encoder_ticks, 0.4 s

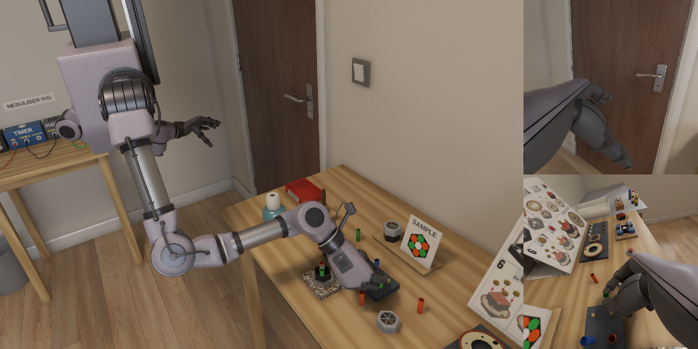R joints -2 30 96 -6 -66 127, 501 -534 80, 69 8 -72, -12 -97 -22, 0, tips 14 36 124, 21 54 126, 5 43 66, -12 41 59, -27 39 54. L joints -57 21 129 -75 -34 142, 288 328 159, 75 -15 -65, -48 -79 -38, 96, tips 15 12 123, 26 -105 124, 5 -106 125, -16 -106 122, -40 -102 103. Torso joints 563. Base. Camera 106 -1078 753, 22 84 -50, 95 -30 -10
2020,2393,3143,1976,1300,3489,0,14,36,124,21,54,126,5,43,66,-12,41,59,-27,39,54,1403,2291,3521,1192,1657,3667,96,15,12,123,26,-105,124,5,-106,125,-16,-106,122,-40,-102,103,563,0,0,2048

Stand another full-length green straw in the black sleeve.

1862,2412,3356,1927,1157,3635,0,16,42,122,20,47,124,5,43,67,-11,41,59,-27,39,54,1403,2291,3521,1193,1656,3666,96,15,12,123,26,-105,124,5,-106,125,-16,-106,122,-40,-102,103,563,0,0,2048
